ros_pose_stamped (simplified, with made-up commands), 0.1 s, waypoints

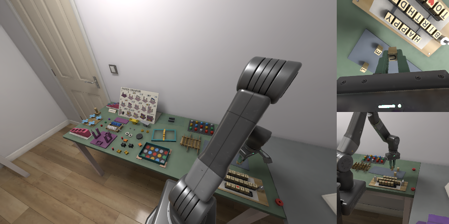R 404 -261 113, 0 0 -100, -65 76 0, 17. Base. Camera -87 28 751, 75 27 -60, 34 -94 0
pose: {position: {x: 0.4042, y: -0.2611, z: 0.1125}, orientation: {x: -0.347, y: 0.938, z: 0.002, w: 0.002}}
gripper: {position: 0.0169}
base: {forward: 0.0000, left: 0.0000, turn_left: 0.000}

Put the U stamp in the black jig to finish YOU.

pose: {position: {x: 0.3599, y: -0.2812, z: 0.1119}, orientation: {x: -0.516, y: 0.857, z: 0.002, w: -0.003}}
gripper: {position: 0.0000}
base: {forward: 0.0007, left: 0.0000, turn_left: 0.001}
